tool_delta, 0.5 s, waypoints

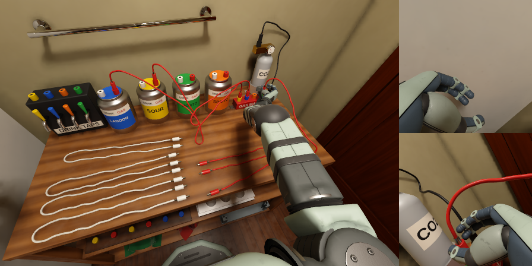R 326 484 701, -13 11 99, 99 -4 14, 19, tips 13 24 104, 20 56 105, 5 56 105, -8 34 55. L -607 408 215, -32 41 86, 89 -18 42, 27, tips 13 -20 104, 20 -59 105, 5 -59 106, -8 -34 55. Base. Head -16 50. Camera 583, 0 77 64, 100 0 0

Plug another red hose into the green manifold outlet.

R515501497500500500502t500499501i500500501m500500500r500500500 L500500500500500500501t499501500i500500500m500499499r500500500
